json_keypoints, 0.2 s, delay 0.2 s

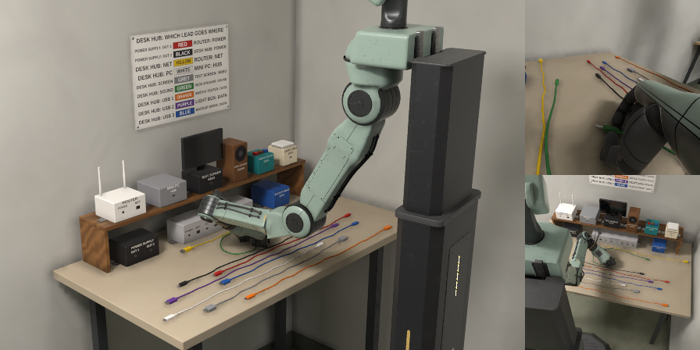R 583 -190 779, 28 -49 -83, -81 -58 6, 7, tips 23 38 127, 24 75 131, 8 52 89, -13 49 80. Base. Camera -765 1601 1760, 56 -76 -32, -81 -59 0
{"arm": {"points": [549.6, -131.1, 877.8, 594.3, -182.0, 777.9, 572.6, -197.5, 779.7], "thumb": [22.9, 38.0, 127.4], "index": [23.8, 75.4, 130.6], "middle": [8.1, 52.3, 89.4], "ring": [-13.5, 48.8, 79.7]}, "base": [0.0, 0.0, 0.000]}

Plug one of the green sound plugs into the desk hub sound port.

{"arm": {"points": [549.2, -131.6, 872.4, 592.9, -182.8, 772.3, 573.1, -197.0, 773.9], "thumb": [22.5, 40.3, 129.2], "index": [23.8, 71.4, 130.6], "middle": [8.1, 52.8, 88.7], "ring": [-13.4, 48.8, 79.1]}}
